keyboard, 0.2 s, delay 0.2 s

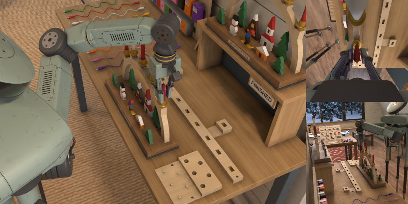R 41 768 846, 0 100 0, 91 0 42, 20. Base. Camera 1004, 0 69 72, 100 -1 0

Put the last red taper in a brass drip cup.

> r6 s36 z9
